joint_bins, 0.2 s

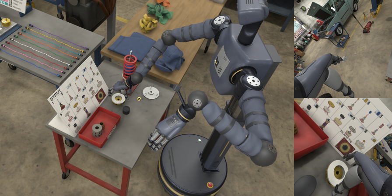R joints 54 25 -101 60 23 -44 94, 609 -211 49, 0 0 -100, 96 -29 0, 96, tips 15 -12 123, 24 106 124, 6 106 126, -10 40 66, -22 39 59. L joints 94 84 -70 117 70 -91 55, 469 430 552, 0 0 -100, -91 -42 0, 96, tips 15 12 123, 21 -106 124, 4 -106 125, -13 -107 122, -28 -104 102. Torso joints 860. Base. Camera 694 1038 1512, -14 -64 -76, -99 8 11

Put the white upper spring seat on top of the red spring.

124 124 129 119 126 132 129 255 128 128 128 128 128 128 128 128 128 128 128 128 128 128 128 128 128 128 128 128 128 128 255 128 128 128 128 128 128 128 128 128 128 128 128 128 128 128 128 128 128 128
